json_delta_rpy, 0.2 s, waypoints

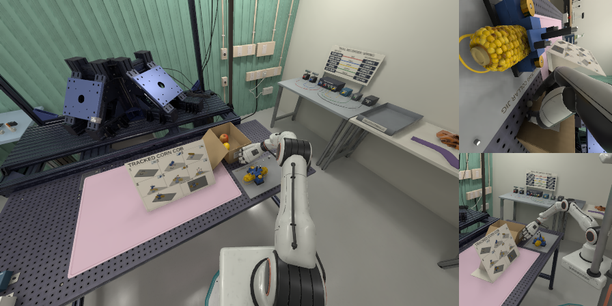R 785 28 28, 56 31 -76, -55 83 -6, 17, tips 21 39 177, 21 94 178, 9 62 106, -14 57 94, -30 55 85. Base. Camera 24 154 848, 71 -2 -71, -3 -100 0

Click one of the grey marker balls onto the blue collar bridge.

{"arm": {"position": {"x": 0.0, "y": 0.1, "z": -1.7}, "rotation": {"roll": 0.1, "pitch": 0.3, "yaw": -0.5}, "thumb": {"thumb_x": 0.0, "thumb_y": -0.2, "thumb_z": 0.0}, "index": {"index_x": 0.0, "index_y": 0.6, "index_z": 0.2}, "middle": {"middle_x": -0.1, "middle_y": -0.1, "middle_z": -0.1}, "ring": {"ring_x": -0.3, "ring_y": -0.3, "ring_z": 0.0}, "little": {"little_x": -0.5, "little_y": 0.1, "little_z": 0.0}}, "base": {"forward": -0.1, "left": -0.2, "turn_left": 0.0}}
